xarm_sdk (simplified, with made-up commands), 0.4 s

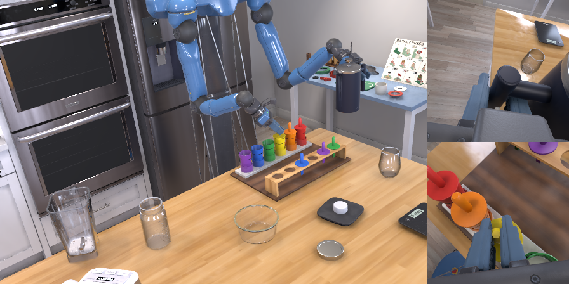R 500 -1 141, 36 57 -74, 85 -53 0, 13. L 598 410 320, 88 4 -47, 7 -100 5, 24. Base. Camera 2049 -1092 1049, -81 39 -44, 48 87 -11
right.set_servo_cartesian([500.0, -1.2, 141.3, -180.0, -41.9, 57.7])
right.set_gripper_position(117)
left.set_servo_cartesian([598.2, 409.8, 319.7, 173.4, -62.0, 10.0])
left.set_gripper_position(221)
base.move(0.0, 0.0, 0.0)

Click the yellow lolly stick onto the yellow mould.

right.set_servo_cartesian([498.9, -1.7, 130.0, -180.2, -42.1, 57.9])
right.set_gripper_position(62)
left.set_servo_cartesian([596.8, 408.8, 322.4, 170.2, -61.9, 12.8])
left.set_gripper_position(0)
base.move(0.1, -0.2, 0.0)
